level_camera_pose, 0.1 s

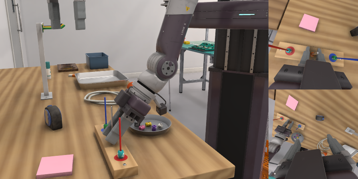R -190 27 765, 0 100 0, -81 0 59, 94. L -65 299 615, -60 77 -20, -31 0 95, 26. Camera 344, 0 28 96, 100 1 0
R452507441500600500419500559094 L484575404440577480469500595026

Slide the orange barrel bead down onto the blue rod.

L484575404440577480469500595000
